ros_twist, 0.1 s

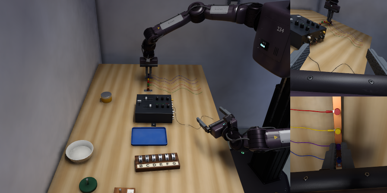R 556 -500 846, 0 0 -100, 97 -25 1, 9. L 431 76 932, 10 -99 -7, -97 -11 22, 110. Base. Camera 960 864 1652, -22 -79 -56, -96 27 0

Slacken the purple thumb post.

right_twist: {linear: {x: 0.000, y: 0.000, z: 0.000}, angular: {x: 0.00, y: 0.00, z: 0.00}}
right_gripper: {position: 0.020}
left_twist: {linear: {x: 0.000, y: 0.000, z: 0.000}, angular: {x: 0.00, y: 0.00, z: 0.00}}
left_gripper: {position: 0.110}
cmd_vel: {linear: {x: 0.000, y: 0.000}, angular: {z: 0.00}}
